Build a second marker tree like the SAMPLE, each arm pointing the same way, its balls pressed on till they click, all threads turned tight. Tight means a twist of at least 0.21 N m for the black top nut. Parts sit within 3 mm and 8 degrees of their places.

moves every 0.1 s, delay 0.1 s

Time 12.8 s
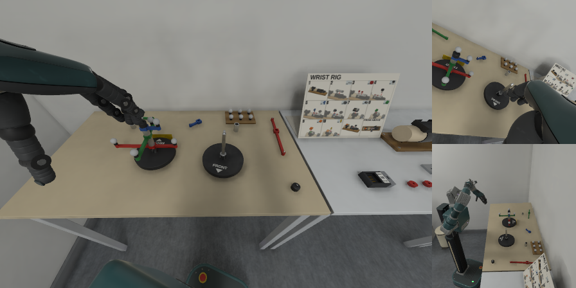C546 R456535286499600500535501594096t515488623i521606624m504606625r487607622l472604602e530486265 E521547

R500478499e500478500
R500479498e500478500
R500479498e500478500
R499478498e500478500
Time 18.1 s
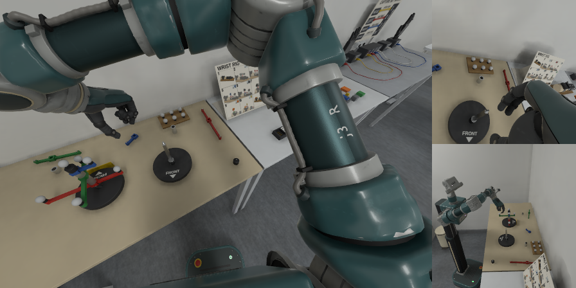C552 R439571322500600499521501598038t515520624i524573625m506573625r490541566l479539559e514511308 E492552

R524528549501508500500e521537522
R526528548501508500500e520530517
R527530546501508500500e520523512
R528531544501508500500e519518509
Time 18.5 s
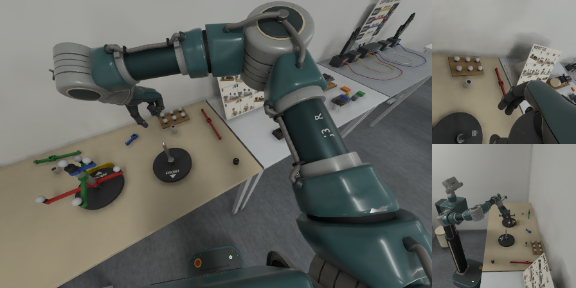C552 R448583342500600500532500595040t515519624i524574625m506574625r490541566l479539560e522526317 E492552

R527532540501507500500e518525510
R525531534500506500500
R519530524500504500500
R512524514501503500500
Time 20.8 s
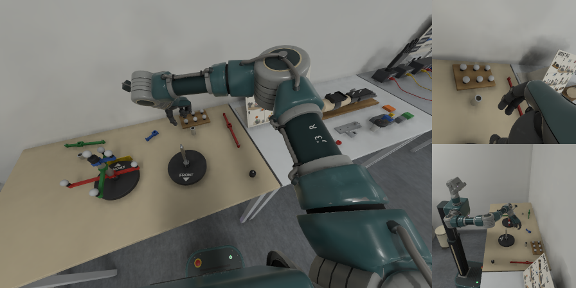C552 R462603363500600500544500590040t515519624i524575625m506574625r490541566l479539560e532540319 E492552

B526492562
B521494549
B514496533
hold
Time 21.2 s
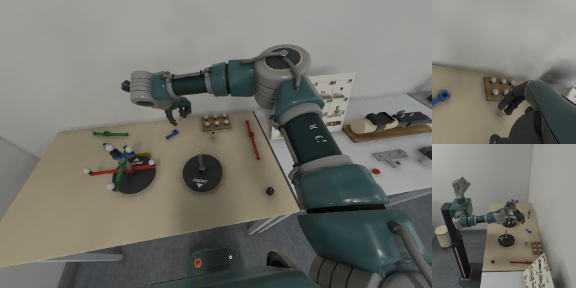C552 R462603362500600500544500590040t515519624i524575625m506574625r490541566l479539560e532540320 E492552

hold
hold
R500499498
hold
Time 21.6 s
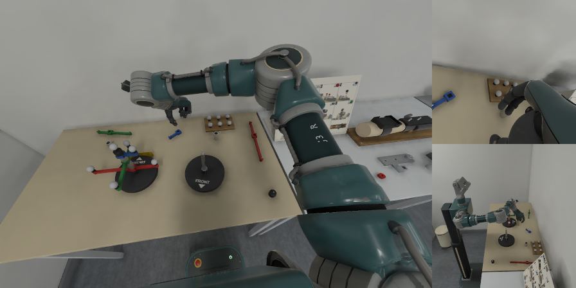C552 R462603362500600501544500590040t515519624i524575625m506574625r490541566l479539560e531540322 E492552

hold
hold
hold
hold
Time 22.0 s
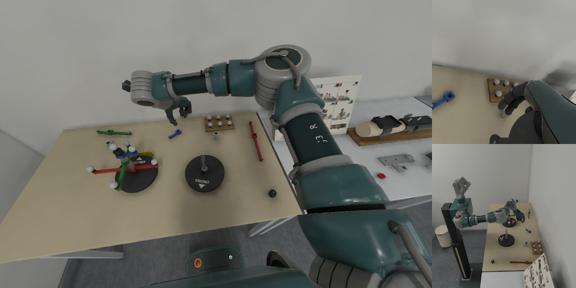C552 R462603362500600500544500590040t515519624i524575625m506574625r490541566l479539560e531540322 E492552

R506502506500501500500
R514506515500503500500
R524510525500505500500
R530512531500506500500
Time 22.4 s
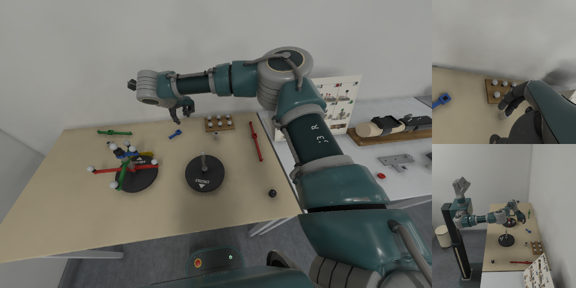C552 R466605366500600500546500589040t515519624i524574625m506574625r490541566l479539560e532541322 E492552

R537514535500507500500
R541515536501507500500e519508501
R543515535501507500500
R544514534501507500500
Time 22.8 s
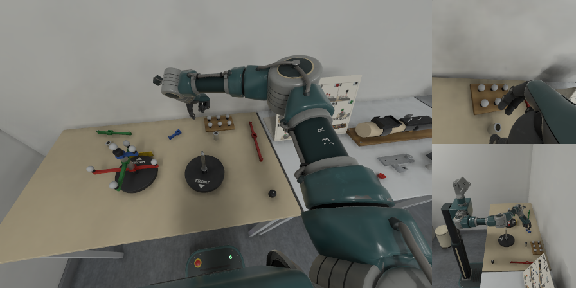C552 R481611381500600500554500584040t515519624i524575625m506574625r490541566l479539560e539545323 E492552

R545515532500507500500
R546516530500507500500
R546519528500507500500e513512499
R546520525501507500500
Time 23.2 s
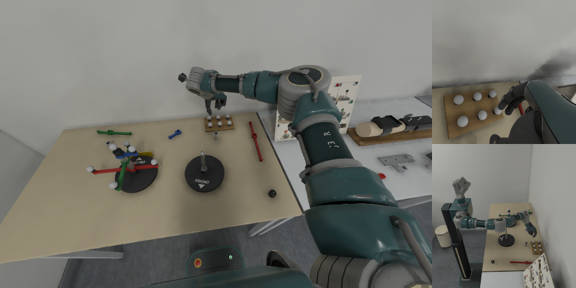C552 R500617394500600499562501578040t515519624i524575625m506574625r490541566l479539560e546549323 E492552

R541522521501506500500
R534524516501505500500
R522522510
R512518504
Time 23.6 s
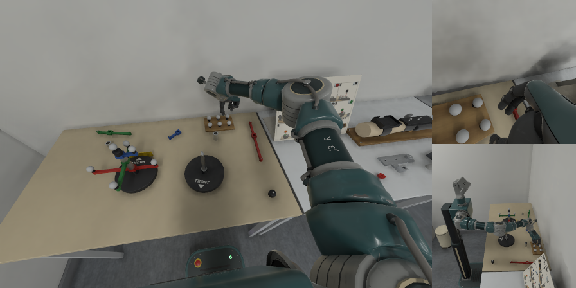C552 R515627402500600500568500573040t515519624i524575625m506574625r490541566l479539560e551555322 E492552

R503510500
R500504499500501499500
hold
R499499498
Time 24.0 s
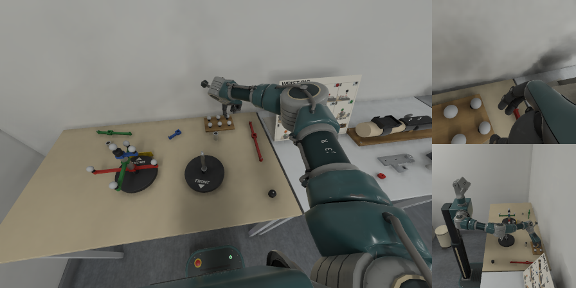C552 R517631403500600500569500573040t515519624i524575625m506574625r490541566l479539560e551558322 E492552

hold
hold
R500506499
R501515499
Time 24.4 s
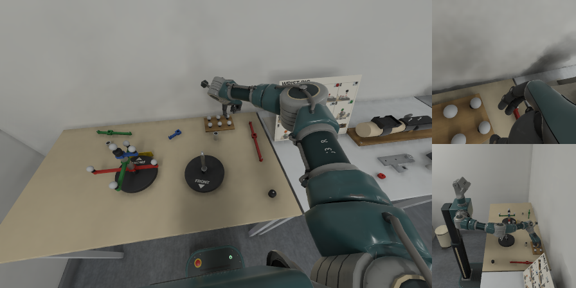C552 R518631403500600500569500573040t515519624i524575625m506574625r490541566l479539560e551558322 E492552

R501524499500500501500e495513499
R502527500e492515500
R501526499
R500521499
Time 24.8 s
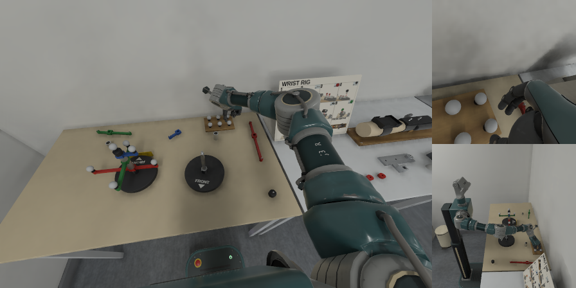C552 R519641403499600500569501572040t515519624i524575625m506574625r490541566l479539560e549562322 E492552

R499516498
R499510498
R499505498
hold
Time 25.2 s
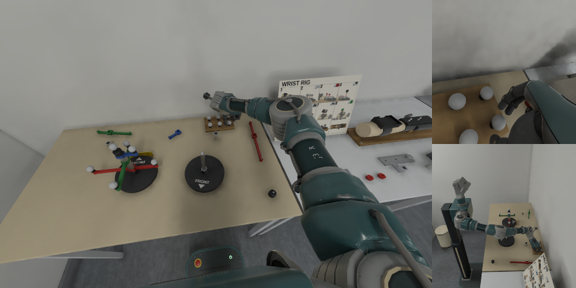C552 R519647403499600500569501572040t515519624i524575625m506574625r490541566l479539560e547567322 E492552

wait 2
Rt500505500i500496500m500495500
hold
Ri500496500m500495500
Rt500503500i500496500m500495500
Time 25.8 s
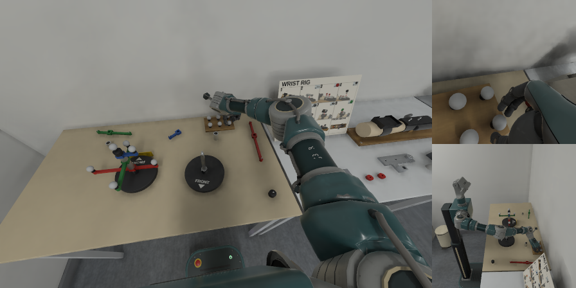C552 R519647403499600500569500572032t515523624i524571625m506570625r490541566l479539560e547567322 E492552

Rt500503500i500496500m500495500
Ri500496500m500495500
Rt500503500i500496500m500495500
Rt500503500i500496500m500495500
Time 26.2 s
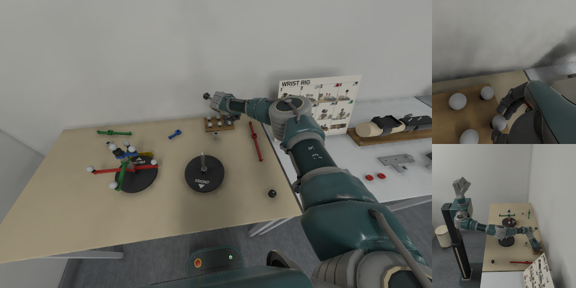C552 R519647403499600500569500572023t515526624i524566625m506564625r490541566l479539560e547567322 E492552

Rt500503500i500496500m500495500
Rt500499500i500495500m500500499
Ri500495500m500501499
Rt500505499i500498499m500496498
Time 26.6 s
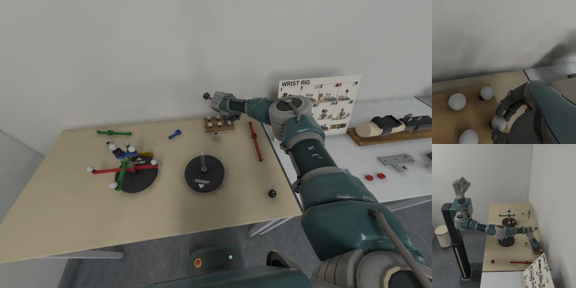C552 R519647403500600500569500572020t515526624i524562626m506562625r490541566l479539560e547567322 E492552

Rt501517496i499495498m500491497r500500497l500500498
Rt501518495m500491497l501500497
Rt502519494i498493497m500491496r500500497
Rt502520494i498492497m499490496r500500497l501501497
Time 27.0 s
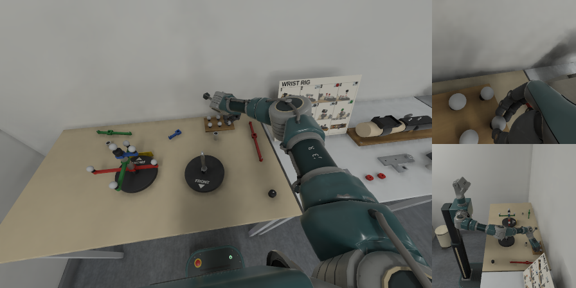C552 R518647403499600500569500572017t515529624i524561625m506560625r490541564l479539557e547567322 E492552

Rt501519494r500500497
Rr500500497l500500498
Rr500500497l500500498
R500498499
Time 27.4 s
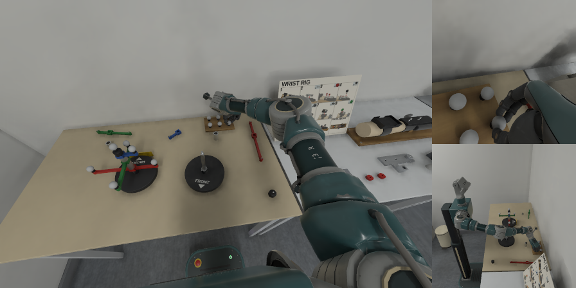C552 R518647403499600500569500572016t516529624i523562625m505560625r490540560l479540555e547567322 E492552

R500489498r500501497l500501498
R503480495
R514476484501503500500
R526480471500505500500r499501499l500501499e541479494
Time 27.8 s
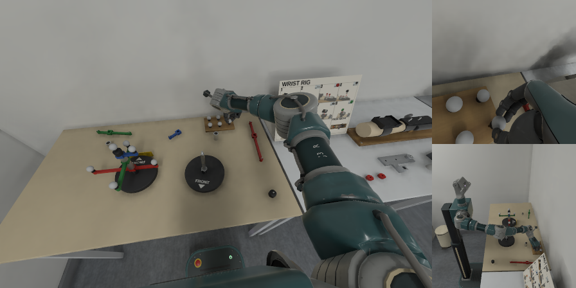C552 R520642402499600500569500572016t516529624i523562625m505560625r490541557l479541552e549565322 E492552

R534484460500507500500t501520493i499491497m500489495e548479490
R536487454499508500500t501523492i499489496m500488494l500501499e547483487
R535490451499509499500t502525491i499488496m500487494r500501499e546488483
R534492450499509499500t502526490m500486493e544490481
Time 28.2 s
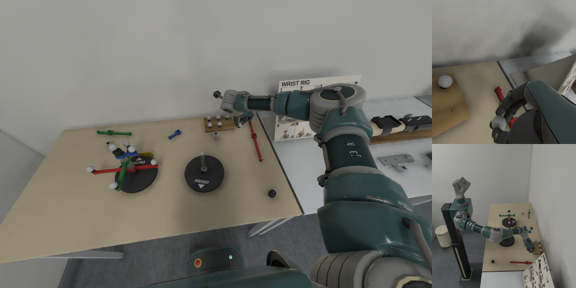C552 R532636387499600501576500565016t516530624i524561625m506560625r490542557l478542551e567557318 E492552

R532494449499509499500e542493479
R531495447499509500500i497488496e540496478
R528497445499509500500e537497477
R526500445499509500500
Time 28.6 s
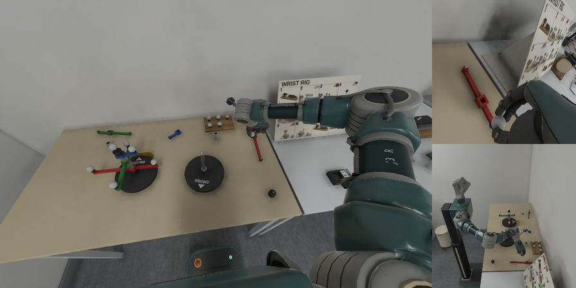C552 R545634367500600501583500555016t516530624i524561625m506560625r490543556l478542551e584554310 E492552

R521505449499509499500
R517510457499508499500
R510515470e510506491
R505516483500503500500t501523492i498489496m499487494e504505496
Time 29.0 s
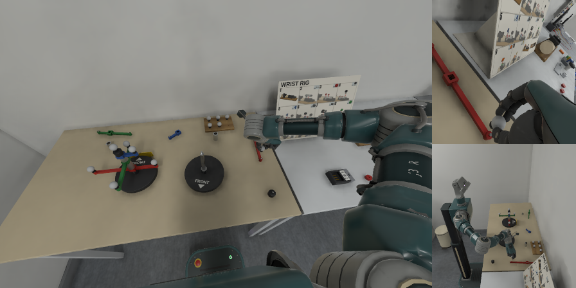C552 R553636348500600501589499546016t516530624i524561625m506560625r490543556l478542551e595555302 E492552

R501511492t500518494i499492497m499489495
hold
hold
hold
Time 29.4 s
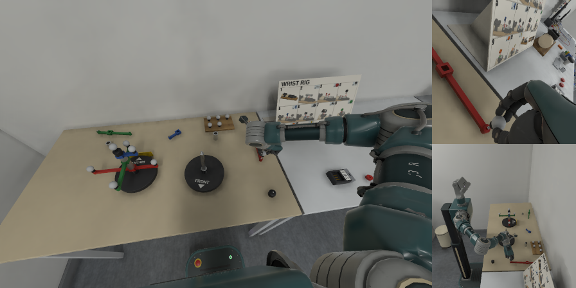C552 R554640345500600501590500544016t516530624i524561625m506560625r490543556l478542551e596556300 E492552

R500503499499500501500
R500506498499500503500
R500508498499500504500
R501507498499500503500
R500506499500500502500
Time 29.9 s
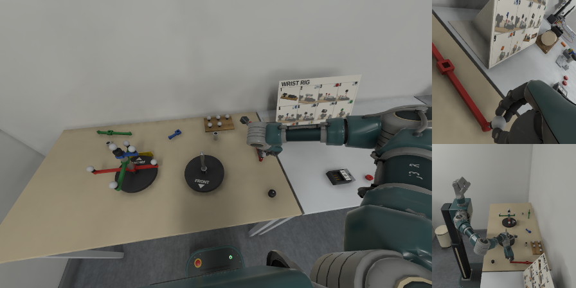C552 R554642345497600499590503544016t515530624i524561625m506560625r490543556l478542551e597557299 E492552

R499504499
hold
R499500499
hold
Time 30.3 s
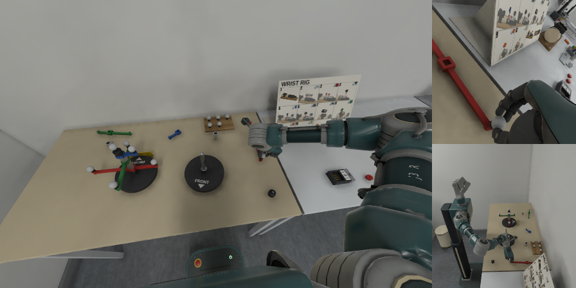C552 R554644345495600499589505544016t515530624i524561625m506560625r490543556l478542551e598557299 E492552

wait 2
R500501499
R500502499
R499503499
R499504498
R499505498t501521493i498491497m500488494
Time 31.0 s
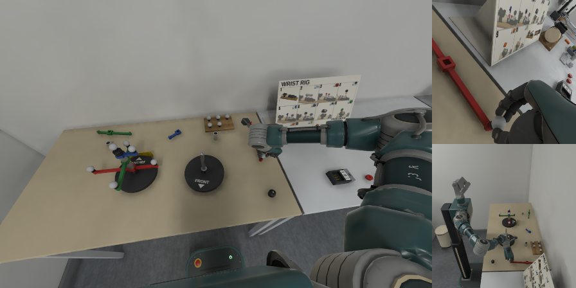C552 R554644345495600499589505544016t515529624i524561625m506560625r490543556l478542551e598558299 E492552

R499503499t501518495i498492498m500489495
Rt501520494m499488495
Rt502523492i498490496m499487494
Rt502526491i498489496m499486494
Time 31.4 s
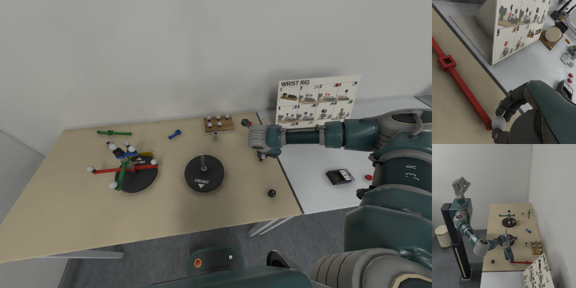C552 R554645346495600500590505544016t515529624i523561625m506560625r490543556l478542551e597558300 E492552

Rt502527490i498488496m500486493
hold
R500504498
R499506498
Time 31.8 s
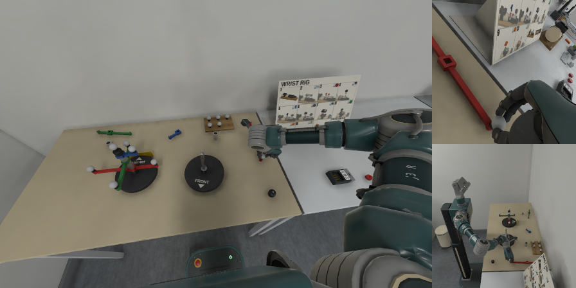C552 R554645346495600499589505544016t515529624i523561625m507560625r490543556l478542551e597558300 E492552

R499508498
R499510498
R500512498
R499513498
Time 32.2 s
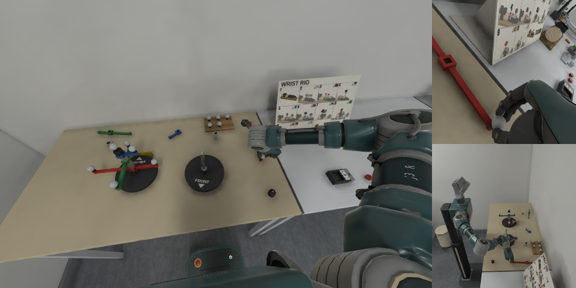C552 R554646346495600500590504544016t515529624i523561625m507560625r490543556l478542551e597559300 E492552

R499500499
hold
hold
hold
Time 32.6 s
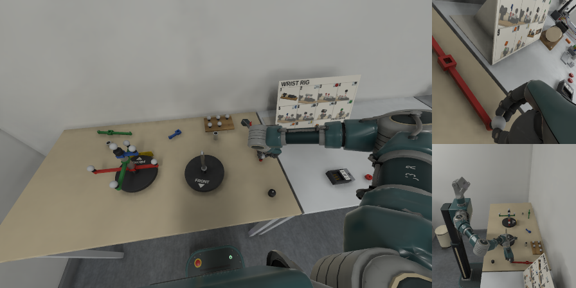C552 R554646346495600499589505544016t515529624i523561625m507560625r490543556l478542551e598559300 E492552

R499501498
hold
R499501498
R499500497
R499499497
hold
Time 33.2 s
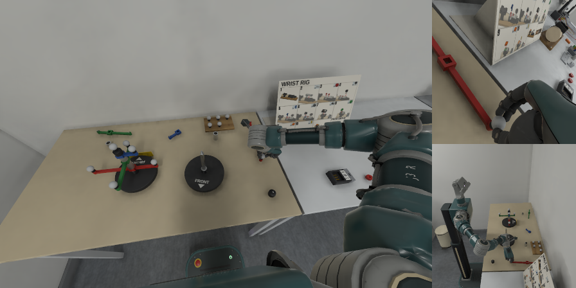C552 R554646345495600499589505544016t515529624i523561625m507560625r490543556l478542551e598559299 E492552

Rt503526491m498486494
Rt502519494i499492497m499489496
hold
Rt501517495m500491496
Rt500508498i499496499m499495498
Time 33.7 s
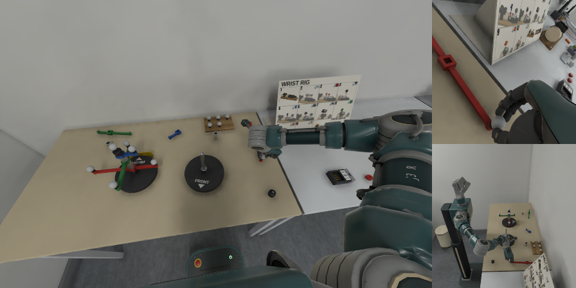C552 R554645345495600499589505544017t516529624i524561625m506560625r490543556l478542551e598559299 E492552

Rt499500500i499500500m499500500
Rt500499500i500501500m500501500
Rt500499500i500502500m500502500
Rt500499500i500502500m500502500
Rt500497500i500504500m500504500
Rt500491500i500509500m500512500r500500503l501498502
Ri500509500r500499504l500499503
Rt500495500i500507500r500498507l501498506
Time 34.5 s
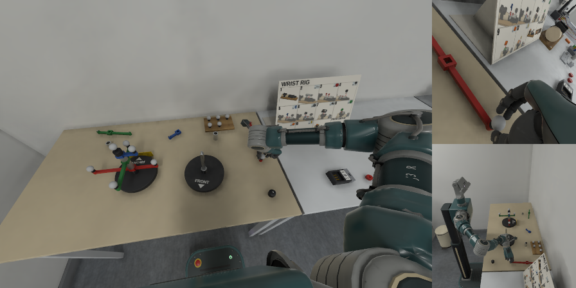C552 R554646345495600499589505544028t515524624i524567625m506567626r490543557l478541551e598559299 E492552

Rr500499504l500500504
Rr500501503l500500502
Rr500500502l500500502
Rr500500502
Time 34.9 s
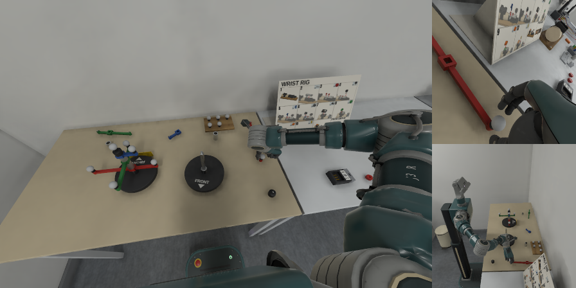C552 R554646345495600499589505544041t515519624i524574625m506574626r490542563l478540557e598559299 E492552

R499499499
Rr500499501l500500501
R499498499r500499501
R499491499
R499481499r500500501
R497472509500497500500l501499501
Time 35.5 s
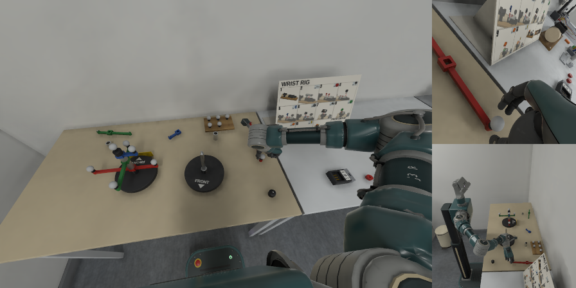C552 R554643345495600499589505544041t515519624i524574625m506574626r490540565l478540559e598558299 E492552

R493469523500494500500
R487473539500490500500e489487512
R482480551500486500500e479488519
R478486557501484499500
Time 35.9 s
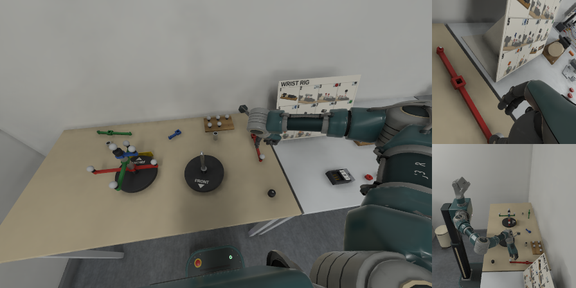C552 R551633356495600499585505553041t515519624i524574625m506574626r490540566l479539560e597554300 E492552

R475489557501484499500
R473490556501485499500
R471490555502485499500e463499524
R468492554502484499500
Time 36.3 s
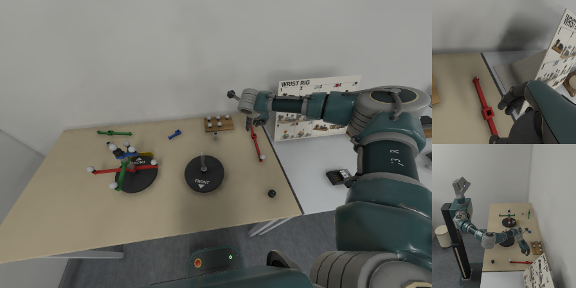C552 R542629379496600498571504570041t515519624i524574625m506574626r490540566l479539560e585552309 E492552

R466491553502484498500
R464494551502485498500
R462497550502485498500e447509519
R463503545502486499500
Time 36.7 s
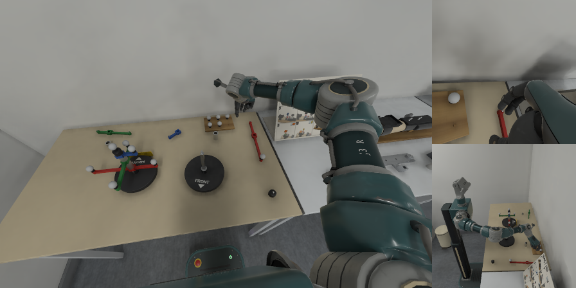C552 R529625401499600499555502584041t515519624i524574625m506574626r490540566l479539560e569553318 E492552

R466506539502488499500
R475512527501491500500
R484515516501495500500
R493513506501498500500
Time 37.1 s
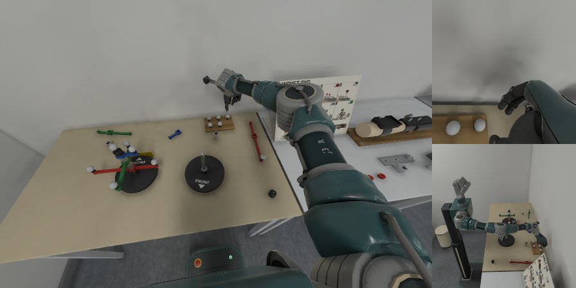C552 R517629416500600499541501591041t515519624i524574625m506574626r490540566l479539560e549559322 E492552

R498507500
R500501499
hold
hold
